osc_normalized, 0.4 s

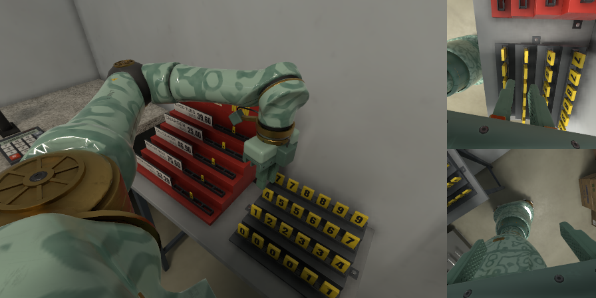R 313 -153 427, 0 0 -100, 0 -100 0, 110. L 388 300 196, 1 -1 -100, 100 9 1, 22. Base. Head 56 38. Camera 119 72 552, 44 65 -62, 83 -56 0

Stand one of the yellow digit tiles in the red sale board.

[0.000, 0.000, 0.000, 0.000, 0.000, 0.000, -1.00, 0.045, 0.118, -0.105, -0.004, 0.006, 0.284, 0.61, 0.000, 0.000, 0.000, 0.000, 0.000]
